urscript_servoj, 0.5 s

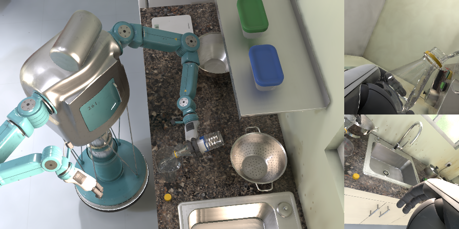R joints 100 88 -84 141 -105 72 -133, 361 -299 1186, 0 0 -100, 98 18 0, 56, tips 15 11 124, 24 82 125, 6 82 125. L joints 62 48 -83 104 -45 -21 92, 570 97 1104, 75 -30 -60, -33 62 -72, 23, tips 16 -32 122, 21 -77 124, 4 -63 123. Torso joints 426. Camera 946 -515 2658, -32 38 -86, 77 63 -1
servoj([1.7493, 1.5300, -1.4576, 2.4678, -1.8360, 1.2512, -2.3284]) # right
rq_move(106) # right
set_thumb([0.015, 0.011, 0.124]) # right
set_index([0.024, 0.082, 0.125]) # right
set_middle([0.006, 0.082, 0.125]) # right
servoj([1.0784, 0.8370, -1.4513, 1.8225, -0.7899, -0.3737, 1.6059]) # left
rq_move(195) # left
set_thumb([0.016, -0.032, 0.122]) # left
set_index([0.021, -0.077, 0.124]) # left
set_middle([0.004, -0.063, 0.123]) # left
set_torso([0.426])

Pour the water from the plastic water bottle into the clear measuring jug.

servoj([1.7487, 1.5302, -1.4582, 2.4676, -1.8367, 1.2504, -2.3285]) # right
rq_move(108) # right
set_thumb([0.015, 0.012, 0.124]) # right
set_middle([0.007, 0.082, 0.125]) # right
servoj([1.1895, 0.8407, -1.5708, 1.8858, -0.7336, -0.4675, 1.4510]) # left
rq_move(235) # left
set_thumb([0.017, -0.049, 0.118]) # left
set_index([0.021, -0.071, 0.124]) # left
set_middle([0.004, -0.059, 0.122]) # left
